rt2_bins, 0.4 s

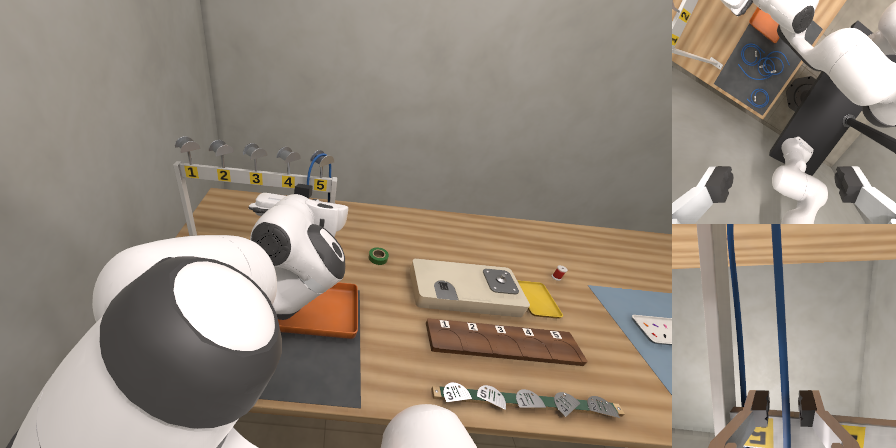R 655 -181 267, 94 -17 -31, 17 98 0, 22. L 330 95 656, 8 -22 -97, -85 -53 5, 80. Camera -2 -203 695, 80 -6 -59, -1 -100 9

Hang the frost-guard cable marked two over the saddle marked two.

0 136 127 126 128 128 128 184 128 128 128 128 128 128 0
